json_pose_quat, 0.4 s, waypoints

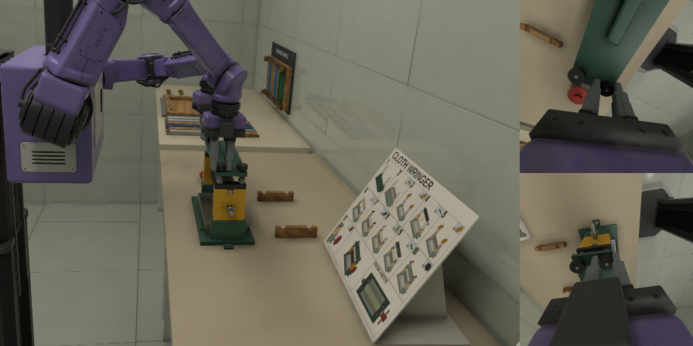R 414 -64 202, -1 0 -100, -100 -5 1, 24. L 414 186 204, 0 0 -100, -96 -29 0, 24. Base. Camera 236 -1285 605, 21 92 -32, 98 -19 8
{"right": {"position": [0.414, -0.064, 0.202], "rotation": [0.003, 0.723, -0.691, -0.003], "gripper": 0.024}, "left": {"position": [0.414, 0.186, 0.204], "rotation": [0.001, -0.803, 0.596, -0.002], "gripper": 0.024}, "base": [0.000, 0.000, 0.000]}

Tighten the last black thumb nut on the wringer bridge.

{"right": {"position": [0.415, -0.064, 0.202], "rotation": [0.003, 0.704, -0.711, -0.002], "gripper": 0.016}, "left": {"position": [0.414, 0.185, 0.204], "rotation": [0.001, -0.784, 0.621, -0.002], "gripper": 0.016}}
